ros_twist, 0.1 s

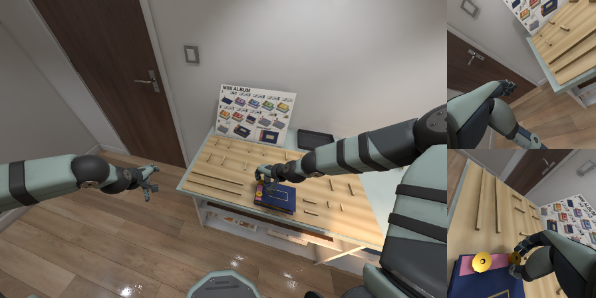R 481 -188 66, 0 0 -100, 91 41 0, 24, tips 13 21 104, 20 56 106, 5 57 105, -8 34 55. L 458 247 117, -1 1 -100, -100 -1 1, 81, tips 13 25 94, 18 -104 95, 4 -105 96, -11 -105 93. Base. Camera 135 -4 617, 71 -4 -71, -6 -100 0

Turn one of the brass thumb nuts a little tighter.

right_twist: {linear: {x: 0.000, y: 0.004, z: 0.003}, angular: {x: 0.08, y: 0.01, z: -0.09}}
right_gripper: {position: 0.017}
right_thumb: {thumb_x: 0.000, thumb_y: -0.046, thumb_z: 0.001}
right_index: {index_x: 0.000, index_y: -0.012, index_z: 0.000}
right_middle: {middle_x: 0.000, middle_y: -0.010, middle_z: 0.000}
right_ring: {ring_x: 0.000, ring_y: 0.000, ring_z: 0.000}
left_twist: {linear: {x: 0.000, y: 0.000, z: 0.000}, angular: {x: 0.00, y: 0.00, z: 0.00}}
left_gripper: {position: 0.081}
left_thumb: {thumb_x: 0.000, thumb_y: 0.000, thumb_z: 0.000}
left_index: {index_x: 0.000, index_y: 0.000, index_z: 0.000}
left_middle: {middle_x: 0.000, middle_y: 0.000, middle_z: 0.000}
left_ring: {ring_x: 0.000, ring_y: 0.000, ring_z: 0.000}
cmd_vel: {linear: {x: 0.000, y: 0.000}, angular: {z: 0.00}}
